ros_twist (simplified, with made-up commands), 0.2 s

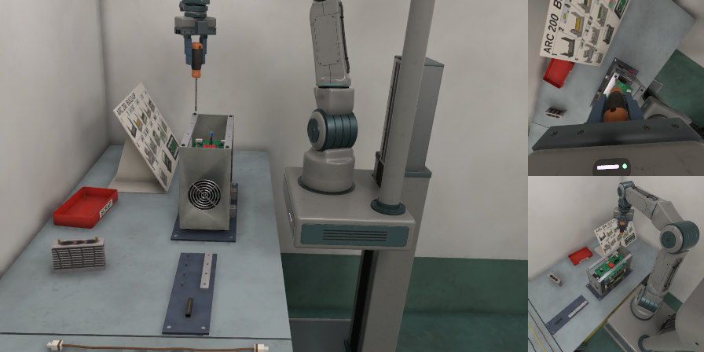R 449 -184 414, 0 0 -100, -84 -55 0, 33. Base. Camera 320 1250 639, -6 -92 -38, -100 4 6

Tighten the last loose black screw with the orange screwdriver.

twist: {linear: {x: 0.003, y: -0.006, z: -0.001}, angular: {x: 0.00, y: 0.00, z: 1.86}}
gripper: {position: 0.023}
cmd_vel: {linear: {x: 0.000, y: 0.000}, angular: {z: 0.00}}
